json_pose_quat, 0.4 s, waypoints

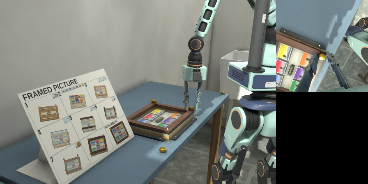R 15 358 64, 0 0 -100, 2 -100 0, 32. Base. Camera -1239 781 516, 95 -13 -29, -13 -99 2
{"arm": {"position": [0.015, 0.358, 0.064], "rotation": [0.000, -1.000, -0.008, 0.000], "gripper": 0.032}, "base": [0.000, 0.000, 0.000]}

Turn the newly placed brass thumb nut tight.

{"arm": {"position": [0.016, 0.359, 0.062], "rotation": [0.001, -0.962, -0.272, 0.000], "gripper": 0.012}}
